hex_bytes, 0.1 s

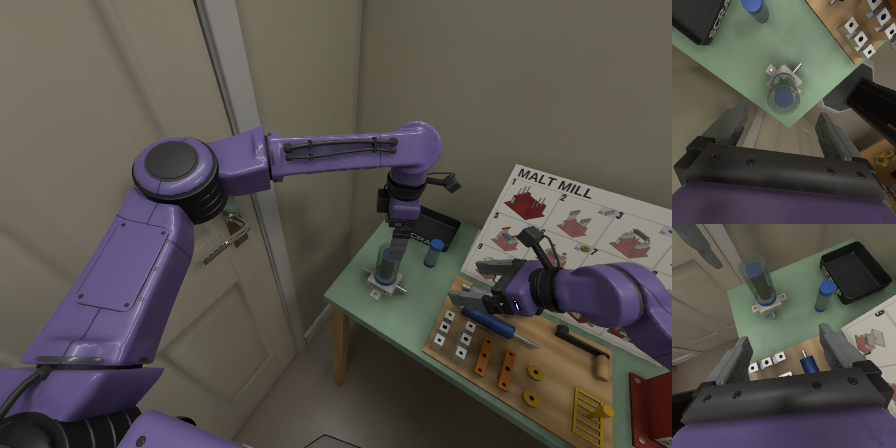R 268 470 294, -47 71 53, 75 0 66, 94. L 124 436 388, 0 100 0, -8 0 -100, 94. Base. Camera 624, 0 72 70, 100 0 0

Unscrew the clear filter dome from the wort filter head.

80080080080080080000080880085E7FF80080E000800800800
